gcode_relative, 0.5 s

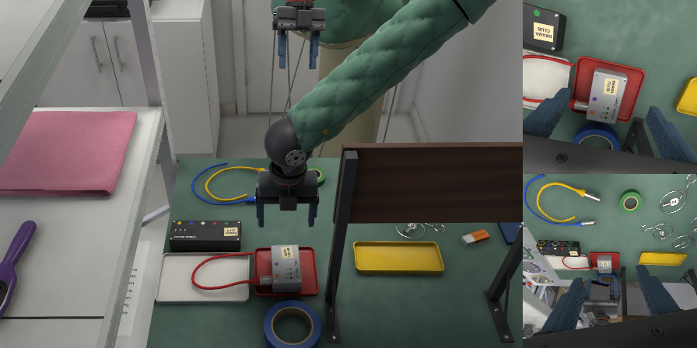R 448 299 303, 37 38 -85, -86 48 -15, 61. L 684 525 137, 0 -1 -100, -77 64 0, 91. Camera 1157 1017 924, -46 -55 -69, -76 65 -1

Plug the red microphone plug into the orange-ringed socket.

T1 G91 G1 X0.2 Y0.3 Z-0.2
T2 G91 G1 X0.4 Y0.2 Z2.2
